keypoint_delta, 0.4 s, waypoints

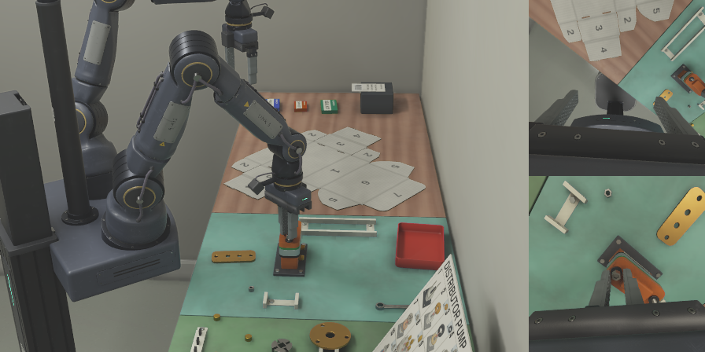R 28 943 1591, 0 100 0, -64 0 77, 18. L -79 679 1950, 0 100 0, 49 0 -87, 110. Base. Camera 1911, -1 45 89, 100 3 0

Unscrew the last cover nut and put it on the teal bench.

R500500500489500514512500486 L500500500500500500500500500 B500500500
